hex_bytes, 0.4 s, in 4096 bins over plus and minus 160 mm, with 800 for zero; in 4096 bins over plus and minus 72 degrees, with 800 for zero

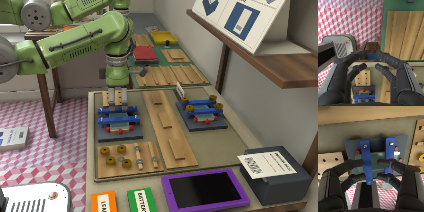R -107 456 729, 1 100 -5, 15 -5 -99, 25, tips 18 -21 130, 18 20 130, -18 21 130, -18 -21 130. L -130 391 1037, 0 100 0, 99 0 17, 21, tips 19 19 147, 18 -18 146, -18 -18 146, -18 18 146. Base. Camera 512, 3 52 85, 100 -5 0

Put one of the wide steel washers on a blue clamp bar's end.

8DCAFC72C8347DFA5CCCF800800800800800800800800800800800800800800800800800800D5F800800800800800800800800800800800800800800800
